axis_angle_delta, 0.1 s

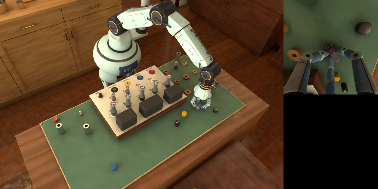R 585 121 28, -1 0 -100, 77 -63 -1, 18, tips 0 -14 146, 21 12 148, -11 6 145. Base. Camera 1014 -583 999, -52 38 -77, 57 82 3

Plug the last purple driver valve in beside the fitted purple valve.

position: 0.0 0.0 -0.2; gripper: 0.3; thumb: 0.0 0.4 -0.2; index: -1.5 -0.9 -0.8; middle: 0.5 0.2 -0.2
base: 0.0 0.0 0.0
